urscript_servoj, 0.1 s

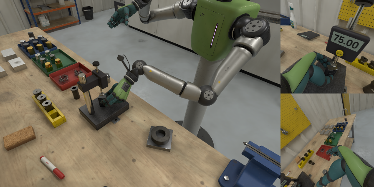R joints 49 56 -24 134 43 -93 126, 529 -246 309, 63 57 -53, 58 -79 -17, 96, tips 15 -12 123, 21 106 124, 4 106 125, -13 107 122, -28 104 102. L joints 50 13 -53 82 -7 -78 127, 728 64 85, 67 -37 -65, -48 -88 -1, 32, tips 16 -24 124, 24 -70 126, 7 -71 125, -10 -42 58, -22 -41 52. Camera 846 680 655, -33 -67 -66, -90 44 0
servoj([0.8531, 0.9836, -0.4154, 2.3383, 0.7441, -1.6211, 2.2026]) # right
rq_move(0) # right
set_thumb([0.015, -0.012, 0.123]) # right
set_index([0.021, 0.106, 0.124]) # right
set_middle([0.004, 0.106, 0.125]) # right
set_ring([-0.013, 0.107, 0.122]) # right
set_little([-0.028, 0.104, 0.102]) # right
servoj([0.8686, 0.2241, -0.9242, 1.4371, -0.1264, -1.3642, 2.2182]) # left
rq_move(170) # left
set_thumb([0.016, -0.024, 0.124]) # left
set_index([0.024, -0.070, 0.126]) # left
set_middle([0.007, -0.071, 0.125]) # left
set_ring([-0.010, -0.042, 0.058]) # left
set_little([-0.022, -0.041, 0.052]) # left

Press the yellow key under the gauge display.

servoj([0.8536, 0.9833, -0.4156, 2.3386, 0.7439, -1.6220, 2.2028]) # right
servoj([0.8331, 0.2876, -0.9144, 1.5811, -0.1125, -1.4360, 2.2082]) # left
rq_move(107) # left
set_thumb([0.016, -0.011, 0.124]) # left
set_index([0.023, -0.082, 0.126]) # left
set_middle([0.007, -0.083, 0.125]) # left
set_ring([-0.010, -0.041, 0.062]) # left
set_little([-0.021, -0.040, 0.057]) # left
